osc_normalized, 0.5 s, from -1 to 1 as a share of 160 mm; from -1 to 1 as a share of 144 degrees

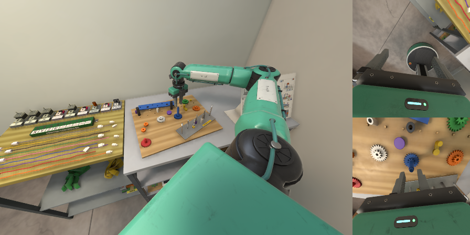R 520 -496 129, 0 0 -100, -12 -99 0, 30. L 534 299 267, 0 0 -100, 0 -100 0, 110. Base. Head -46 44. Camera 112 -59 584, 50 -51 -70, -72 -70 0

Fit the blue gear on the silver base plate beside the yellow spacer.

[0.001, -0.003, -0.314, 0.000, 0.000, 0.000, 0.45, 0.000, 0.000, 0.000, 0.000, 0.000, 0.000, -1.00, 0.000, 0.000, 0.000, 0.000, 0.000]
